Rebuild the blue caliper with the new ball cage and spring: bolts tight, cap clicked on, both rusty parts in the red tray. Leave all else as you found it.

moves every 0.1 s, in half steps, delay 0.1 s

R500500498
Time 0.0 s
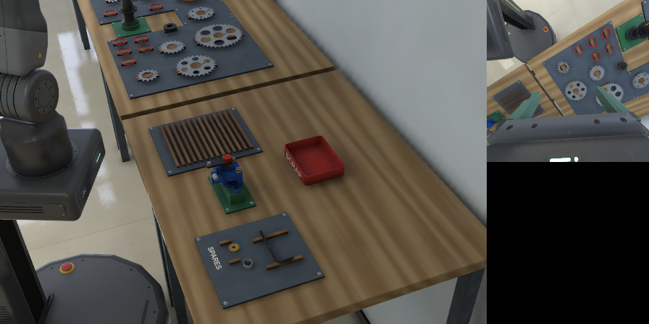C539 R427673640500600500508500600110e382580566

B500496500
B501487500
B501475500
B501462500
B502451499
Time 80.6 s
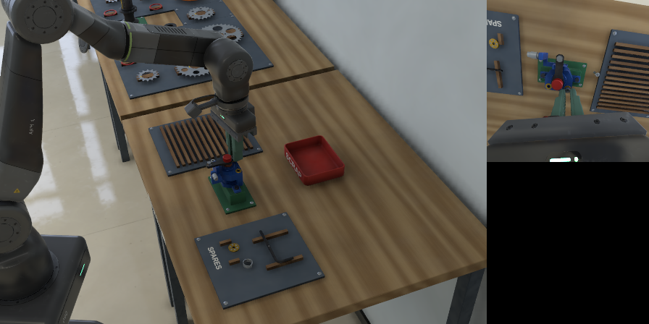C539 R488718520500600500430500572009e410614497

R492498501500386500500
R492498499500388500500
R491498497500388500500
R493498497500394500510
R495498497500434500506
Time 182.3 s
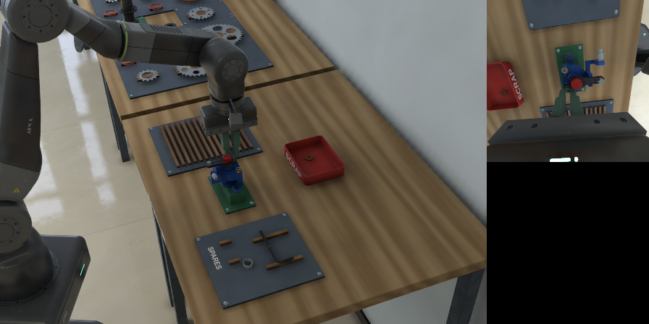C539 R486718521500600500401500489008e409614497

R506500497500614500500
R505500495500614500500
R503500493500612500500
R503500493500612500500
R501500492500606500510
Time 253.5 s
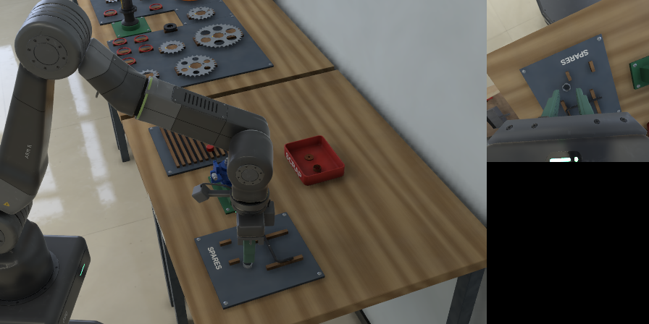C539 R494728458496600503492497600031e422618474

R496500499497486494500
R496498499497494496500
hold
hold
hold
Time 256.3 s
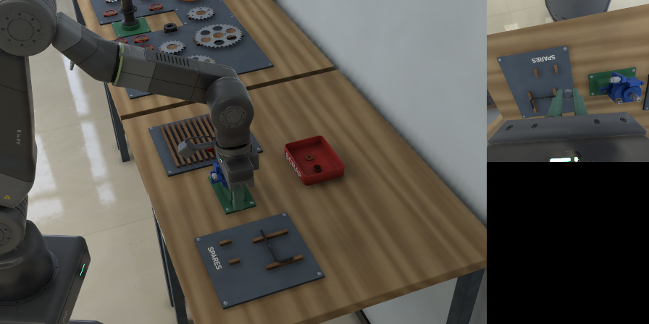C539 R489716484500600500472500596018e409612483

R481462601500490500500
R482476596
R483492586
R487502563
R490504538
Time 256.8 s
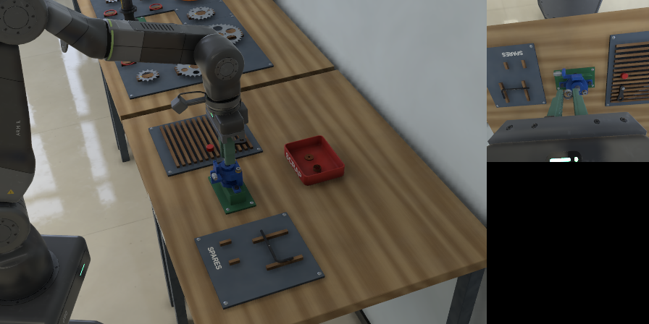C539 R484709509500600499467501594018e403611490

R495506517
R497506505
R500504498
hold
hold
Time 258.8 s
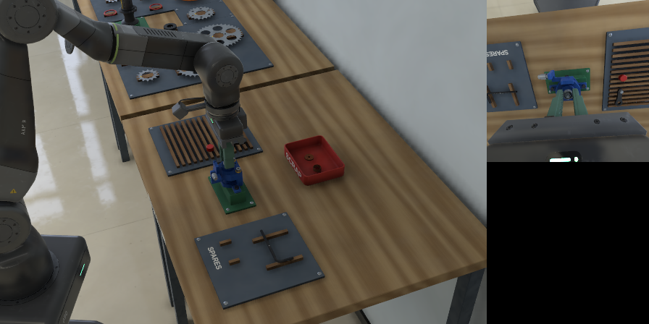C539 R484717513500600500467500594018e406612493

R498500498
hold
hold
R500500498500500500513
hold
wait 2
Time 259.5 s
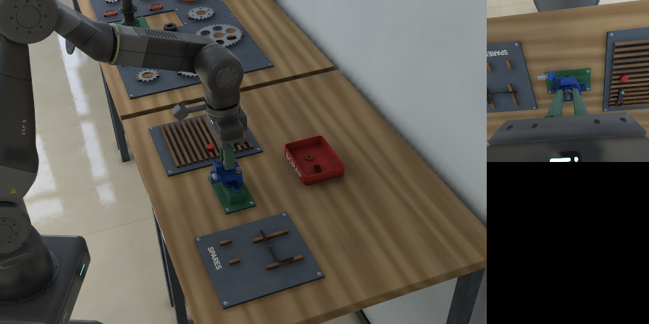C539 R484717513500600500467500594018e406612493

hold
hold
R498498500
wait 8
R498476500
R499456506
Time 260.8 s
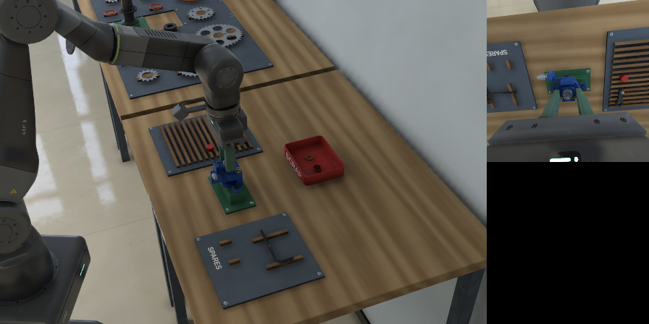C539 R484717513500600500467500594031e405612493

R504462532
R508482559
R513506585
R515526597500500500504
R515540599
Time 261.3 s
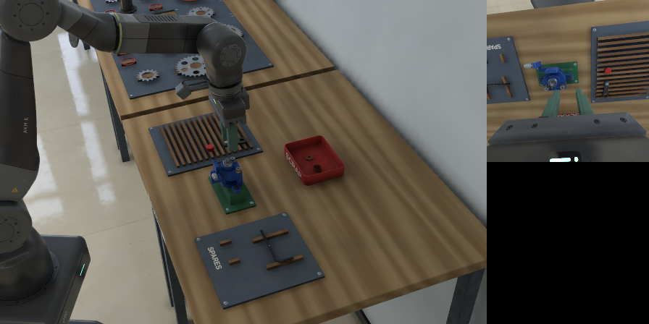C539 R486711525500600500467501594031e407613497

R515546595
R513546587
R511542577
R508530556
R504518536
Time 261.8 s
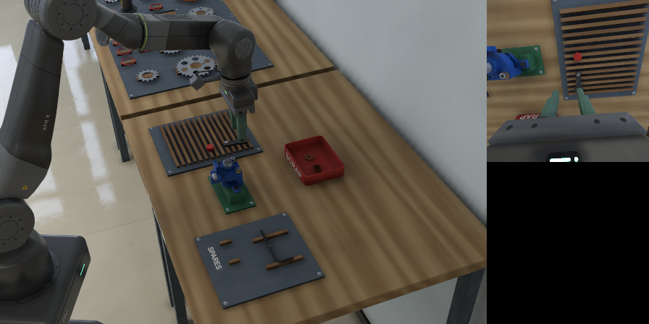C539 R490724551500600499467501594035e417623514

R501506518
R499502508
R498500502
hold
hold
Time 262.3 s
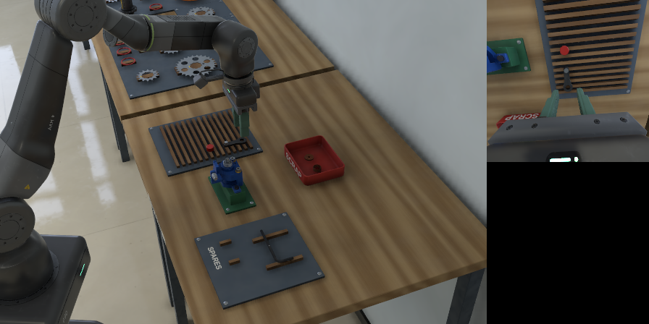C539 R491726555500600499467501594035e418625516

hold
R498516498502498500500
R498534498
R498536498
R498526498
R498514498500500500500
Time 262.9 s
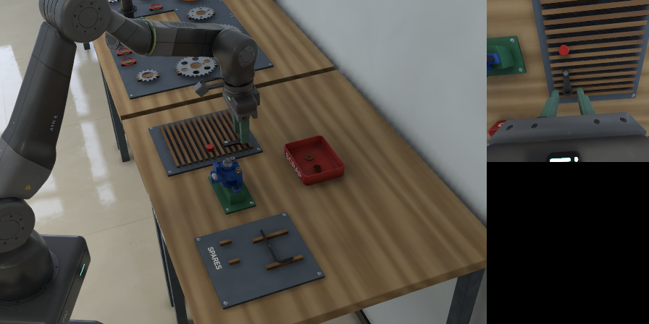C539 R491732555500600500466500594035e420626517

R498506498
R500502498
R500500498500500500465
hold
hold
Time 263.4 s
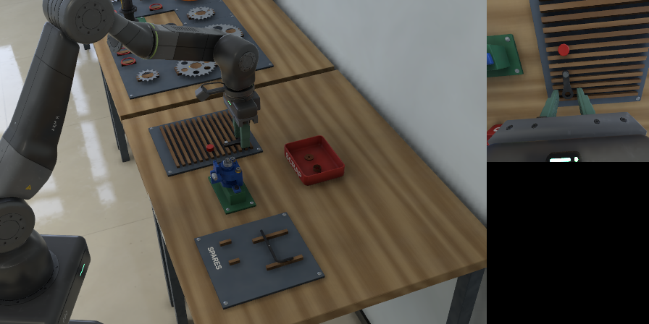C539 R491734555500600500466500594035e421627518

hold
hold
hold
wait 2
R497474494
R496452487
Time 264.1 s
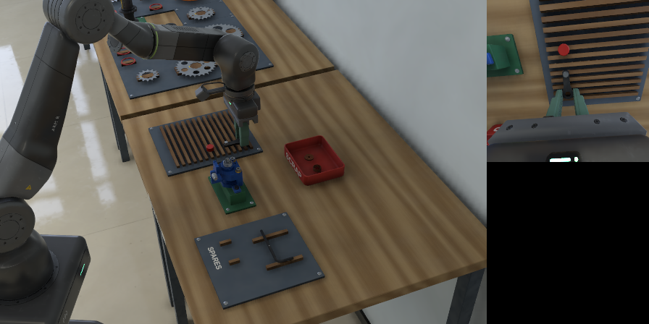C539 R491734555500600500466500594020e421627518

R491438461
R487438435
R486436417
R485438411
R484444405
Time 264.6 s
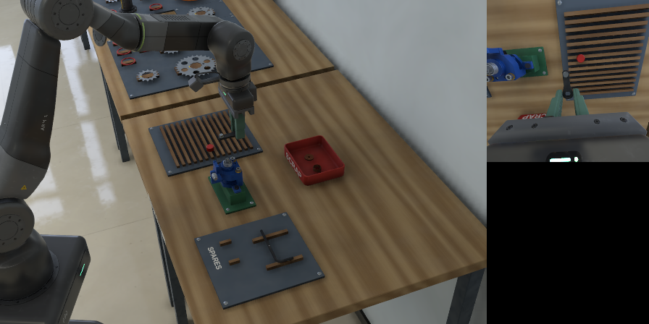C539 R489719543500600500466500594020e414619507

R483454401500502500500
R483472403
R485488411
R489500435498500500500
R491506459
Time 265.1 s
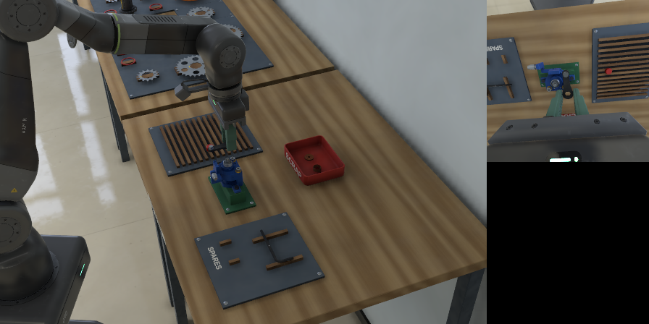C539 R484710516500600501467499594020e404611492

R495508483
R497506494
hold
R500500498
hold
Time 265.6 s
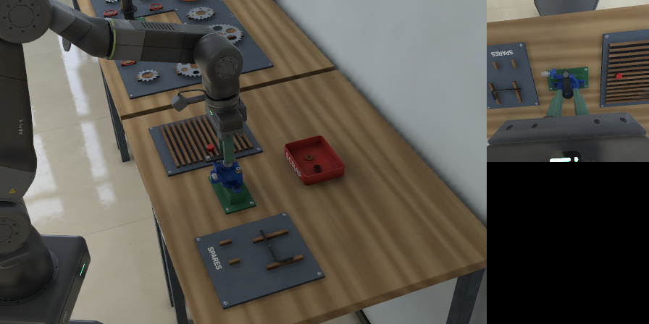C539 R484712513500600500467500594020e404611492

hold
R498504500
R498510500
R498514500
R498512498
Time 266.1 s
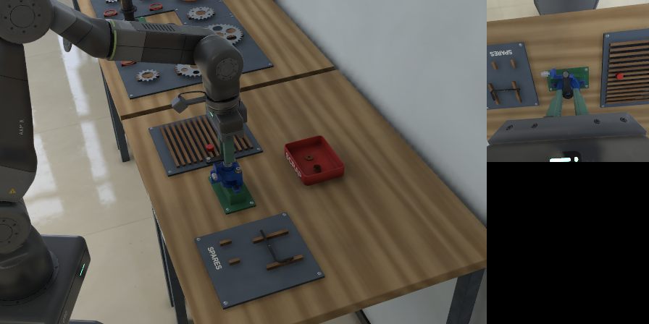C539 R484713513500600500467500594020e404611492

R498510498
R498506498
hold
hold
R498500500500500500515
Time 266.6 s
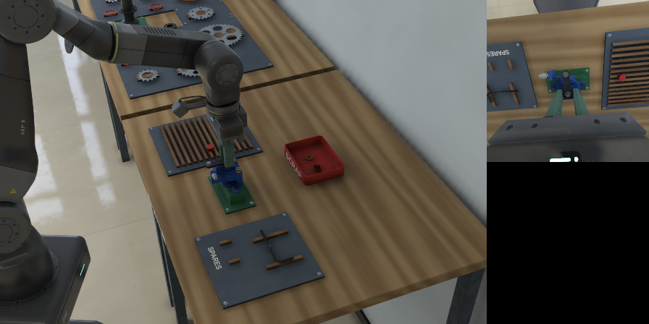C539 R484715513500600500467500594020e405612492

hold
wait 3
R500498498
hold
hold
hold
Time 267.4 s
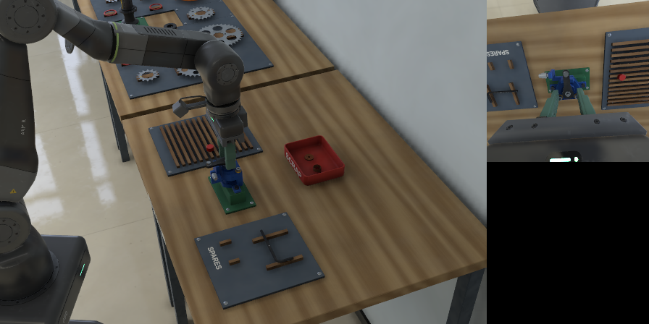C539 R484715513500600500467500594035e405612492

R496480503
R493464509
R485468531
R479488556
R473510576
R470528582500500500496
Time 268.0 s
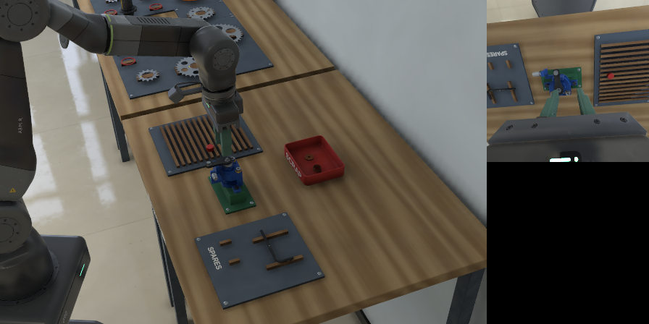C539 R481710520500600500467500594035e402611493

R470542582
R471550580
R474548570
R477540557
R485528539
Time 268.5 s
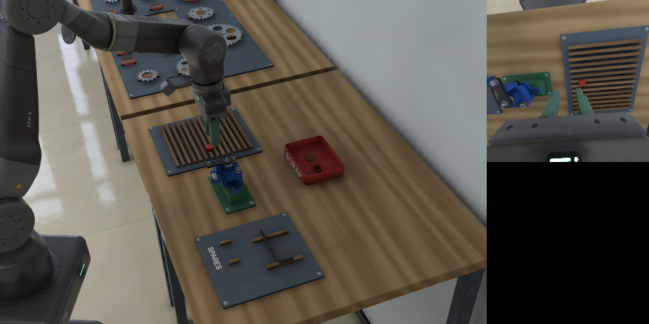C539 R474721541500600499467501594031e404614504

R490518524
R494508513
R495502507
hold
hold
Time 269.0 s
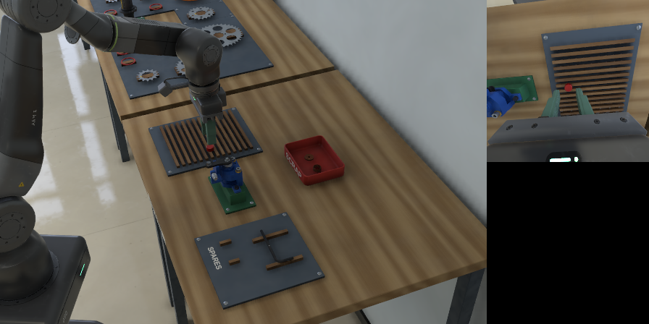C539 R472726548500600500467500594031e405616508

hold
R498518500
R498534500
R498536500
R498524500
R498516498
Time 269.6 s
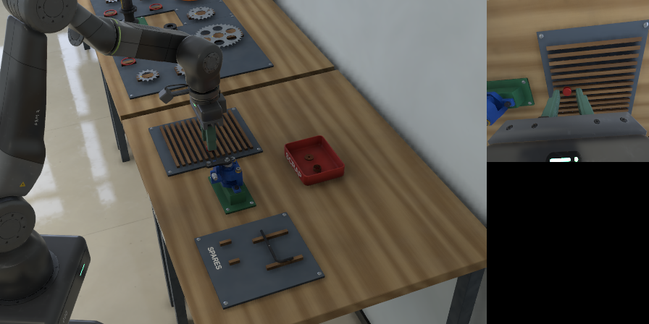C539 R472731549500600500467500594031e408617510

R500508498
R500502498
hold
R498498498500500500469
hold
hold
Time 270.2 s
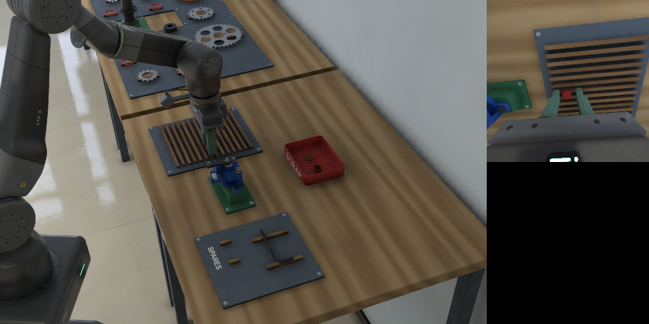C539 R471734549500600500467500594031e409618511

hold
hold
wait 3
R499478494
R502454487
R509438468
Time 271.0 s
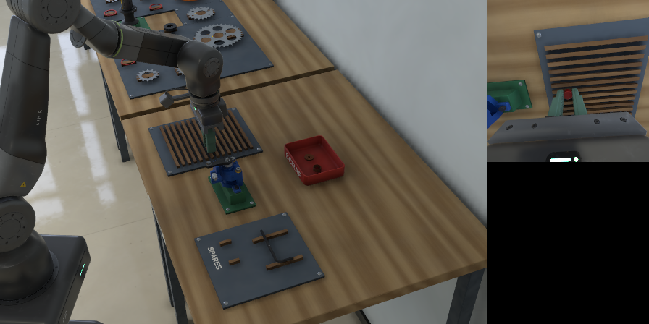C539 R472732548500600500467500594017e408618511

R517434448
R523430433
R523432425
R526442416
R529456412
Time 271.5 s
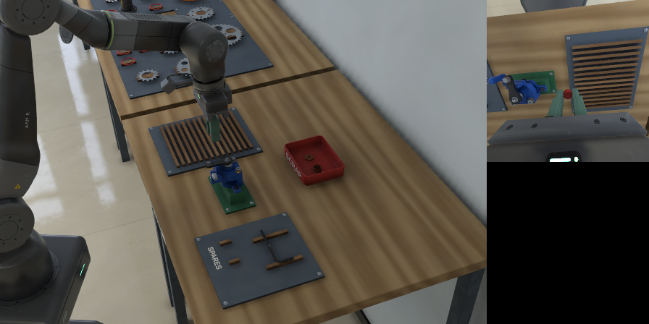C539 R476715535500600500467500594017e403612499

R528474414
R523490425
R517502444
R510506466
R504508485
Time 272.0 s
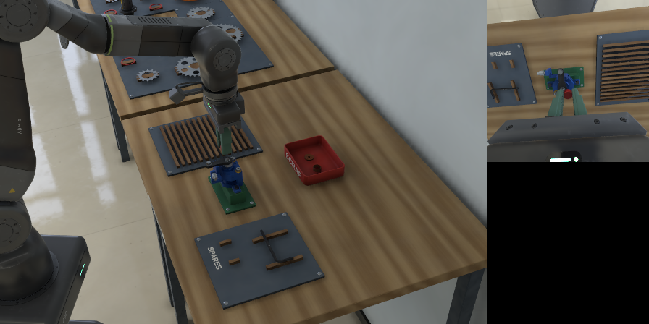C539 R483709515500600500467500594017e403611492

R501506494
hold
hold
hold
R498504500
R498510500
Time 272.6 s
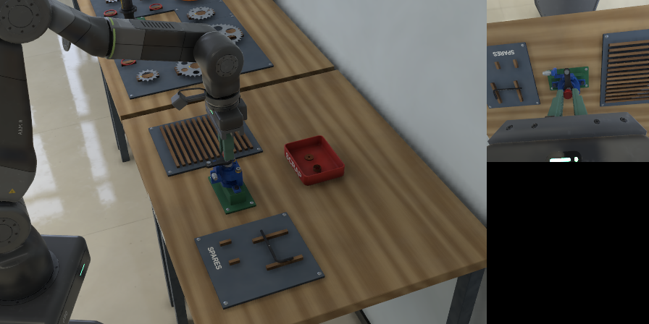C539 R484711513500600500467500594017e404611491

R498514500
R498512500
R498512498
R498512498
R498514498
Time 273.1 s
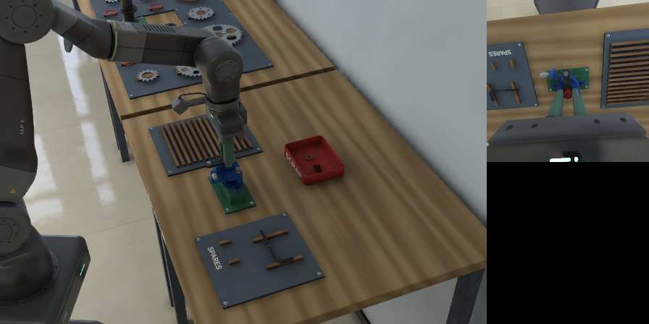C539 R484714513500600500467500594017e405612492

R498520498
R498522498
R498524498
hold
hold
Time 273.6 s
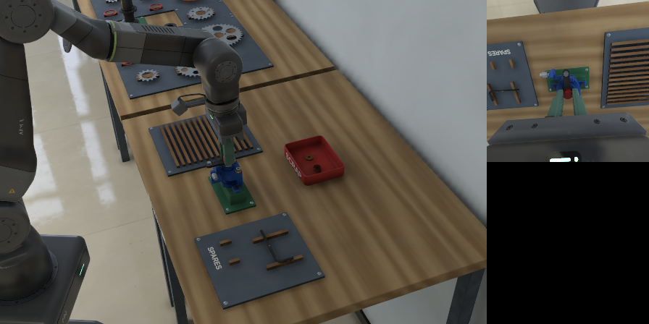C539 R484714513501600500467500594017e405612492

hold
R498510498
R498500498
R498496498
R498494498
hold
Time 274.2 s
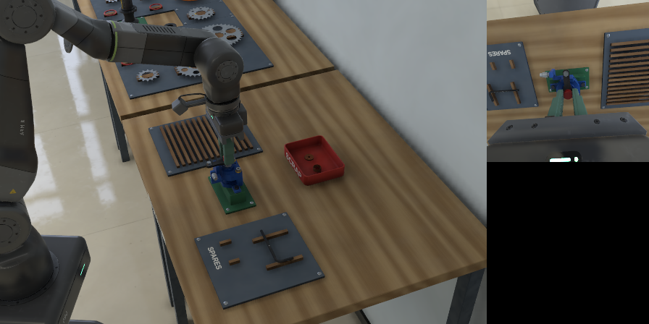C539 R484714513500600500467500594017e405612492

hold
R498494498500500500514
hold
hold
hold
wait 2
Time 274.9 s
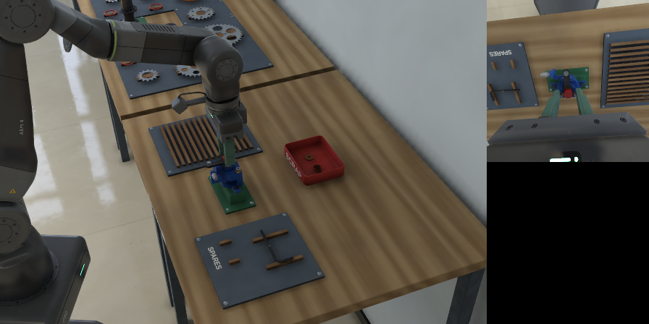C539 R484713513500600500467500594031e404611492

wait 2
R498480498
R495458497
R485436495
R474428490500500500540
R467432487500500500540
R469444487500500500540
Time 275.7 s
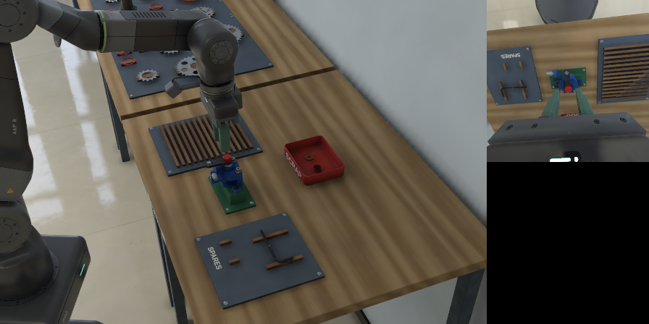C539 R481701512500600500467500594031e398609489

R476460492500500500540
R485474495500500500540
R491486497500500500540
R495492497500500500540
R498496498500498500540
